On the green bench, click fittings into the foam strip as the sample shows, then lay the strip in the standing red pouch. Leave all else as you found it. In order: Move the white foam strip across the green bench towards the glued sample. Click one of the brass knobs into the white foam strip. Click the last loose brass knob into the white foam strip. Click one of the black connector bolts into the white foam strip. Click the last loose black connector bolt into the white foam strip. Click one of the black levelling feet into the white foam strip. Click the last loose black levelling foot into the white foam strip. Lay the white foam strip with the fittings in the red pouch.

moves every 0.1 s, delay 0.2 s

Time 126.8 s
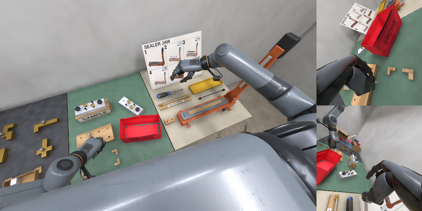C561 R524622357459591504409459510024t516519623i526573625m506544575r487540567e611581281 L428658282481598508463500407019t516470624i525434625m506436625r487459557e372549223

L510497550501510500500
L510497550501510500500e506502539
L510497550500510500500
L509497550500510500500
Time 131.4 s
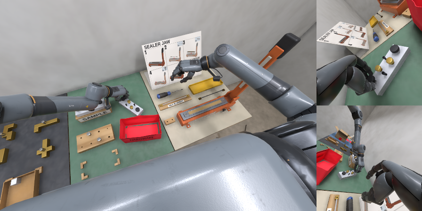C561 R524622357459591504409459510024t516519623i526573625m506544575r487540567e611581281 L442666356490598517422503438019t517471624i525434624m506436625r486457556e393564275

L499506499
L500502499
L500498499
L500494499
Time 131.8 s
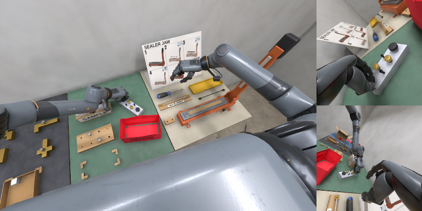C561 R524622358459591504409459510024t516519623i526573625m506544575r487540567e611581281 L442669357492598518422505438019t517471624i525434624m506436625r486457556e393567274

L500493500
L500495500
L500498500501500500500
hold
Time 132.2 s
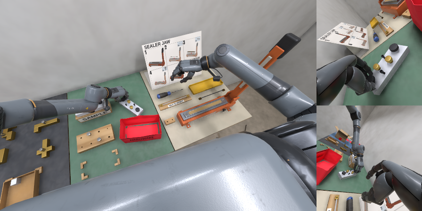C561 R524622357459591504409459510024t516519623i526573625m506544575r487540567e611581281 L442667356492598517422505438019t517471624i525434624m506436625r486457556e393565274

hold
hold
L500502500
L500505500
hold
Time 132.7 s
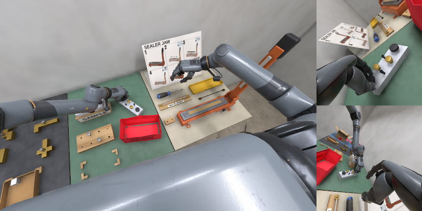C561 R524622357459591504409459510024t516519623i526573625m506544575r487540567e611581280 L442667356492598518422505438019t517471624i525434624m506436625r486457556e393566274

L500501499
hold
hold
Lt501487496i500506498m500506497
Lt500496499i500502499m500502499
